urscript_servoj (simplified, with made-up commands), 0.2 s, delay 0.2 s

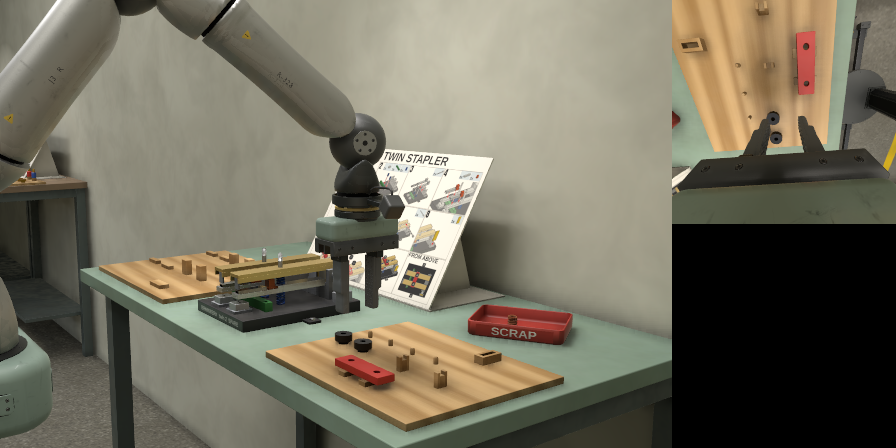R joints 25 31 4 101 -3 49 70, 523 -198 91, 0 0 -100, -100 0 0, 40. Torso joints 487. Base. Camera -118 -1070 373, 56 81 -16, 82 -57 0
servoj([0.4375, 0.5384, 0.0644, 1.7559, -0.0472, 0.8483, 1.2200])
rq_move(163)
set_torso([0.487])
set_base([0.000, 0.000, 0.0000])

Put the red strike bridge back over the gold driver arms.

servoj([0.5703, 0.5468, 0.0395, 1.7877, -0.0352, 0.8078, 1.0589])
